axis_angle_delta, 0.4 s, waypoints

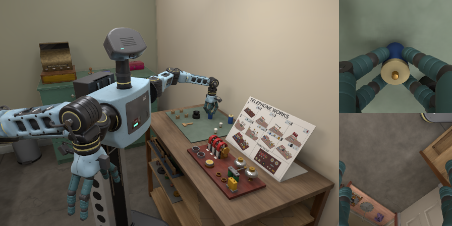R 249 -458 312, 0 1 -100, 0 100 1, 112, tips 19 -66 131, 19 66 131, -19 66 131, -19 -66 131. L 289 705 62, 0 0 -100, -53 -85 0, 13, tips 19 15 131, 19 -15 131, -19 -16 131, -19 14 132. Base. Camera 597 -796 735, -35 84 -41, 92 38 -1

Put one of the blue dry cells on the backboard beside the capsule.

right position: 0.0 0.0 0.0; rotation: -0.74 -0.64 -0.20 0.4; thumb: 0.0 0.0 0.0; index: 0.0 0.0 0.0; middle: 0.0 0.0 0.0; ring: 0.0 0.0 0.0
left position: 0.1 0.0 0.1; rotation: 0.97 -0.20 0.12 0.2; gripper: 0.0; thumb: 0.0 -0.6 -0.2; index: 0.0 0.9 -0.3; middle: 0.0 0.8 -0.2; ring: 0.0 -1.0 -0.3
base: 0.0 0.0 0.0
